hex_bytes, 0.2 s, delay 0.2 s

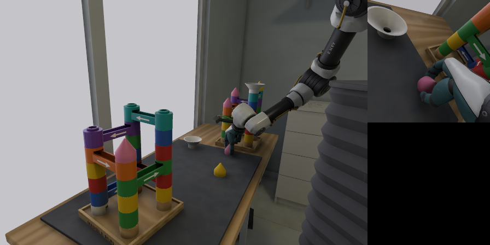R 220 383 918, 0 100 0, -2 0 100, 36, tips 15 22 124, 23 74 125, 6 74 125, -10 40 63, -21 39 57. Base. Camera 410, 1 27 96, 100 -2 0

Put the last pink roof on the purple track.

8B379464F800807770C787F67C48257FE81480D80681580E8017FF7EC7F97F67EE800800800
